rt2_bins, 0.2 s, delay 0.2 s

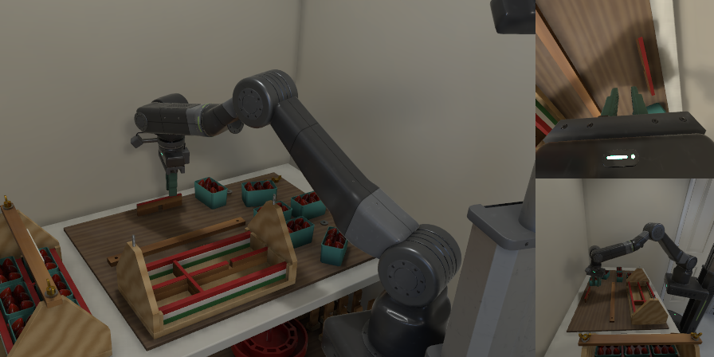R 687 360 104, 4 1 -100, 100 5 4, 22. Base. Camera -676 552 834, 85 -29 -45, -29 -95 5

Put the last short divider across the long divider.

0 143 128 121 127 131 145 203 128 128 128
